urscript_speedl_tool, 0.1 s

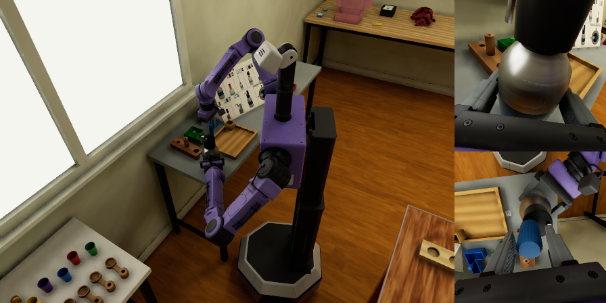R -133 978 1229, 0 100 0, -48 0 -88, 47. L -139 1152 1214, -14 26 96, 99 0 15, 88. Base. Camera 1253, -3 68 73, 100 5 0

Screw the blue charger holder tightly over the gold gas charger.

speedl(in_tool([-0.004, 0.001, 0.000, 0.00, 0.00, -1.92]), a=5) # right
rq_move(127) # right
speedl(in_tool([0.000, 0.000, 0.000, 0.00, 0.00, 0.00]), a=5) # left
rq_move(37) # left
set_base([0.000, 0.000, 0.00])
